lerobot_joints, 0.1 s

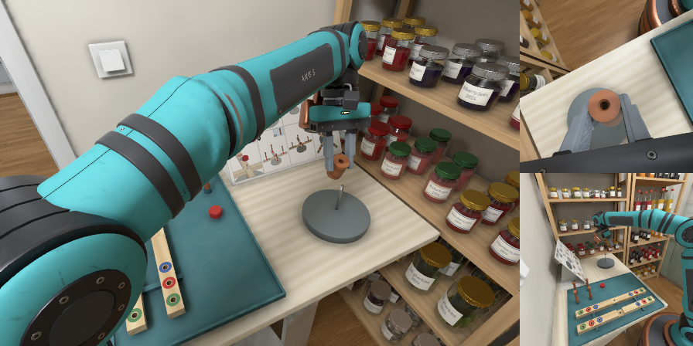R joints -45 14 78 -17 104 -49, 580 436 232, 1 -39 -92, -100 -3 0, 33. Base. Camera 329 -12 596, 14 77 -63, 98 -17 1
{"j1.pos": -45.4, "j2.pos": 13.5, "j3.pos": 77.7, "j4.pos": -17.1, "j5.pos": 104.5, "j6.pos": -48.5, "grip.pos": 30, "forward.pos": 0.0, "left.pos": 0.0, "turn_left.pos": 0.0}

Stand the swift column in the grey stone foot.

{"j1.pos": -47.5, "j2.pos": 16.7, "j3.pos": 73.7, "j4.pos": -24.3, "j5.pos": 108.1, "j6.pos": -54.8, "grip.pos": 21, "forward.pos": 0.0, "left.pos": 0.0, "turn_left.pos": 0.0}
